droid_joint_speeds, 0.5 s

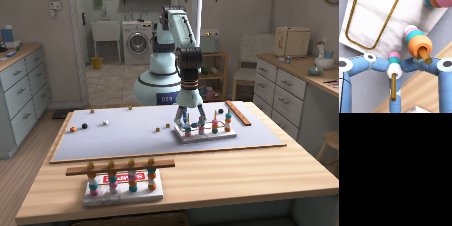R joints 9 56 53 0 66 -5, 662 -102 62, 0 0 -100, 100 -6 0, 19, tips 0 -19 132, 15 8 132, -15 8 132. Torso joints 317. Base. Camera 1562 -448 516, -88 27 -38, 30 95 -1

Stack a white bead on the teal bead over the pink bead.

[0.00, 0.00, 0.00, 0.00, 0.00, 0.00, 0.81, 0.000, -0.011, 0.002, 0.013, 0.007, 0.003, -0.014, 0.008, 0.004, 0.000, 0.000, 0.000, 0.000]
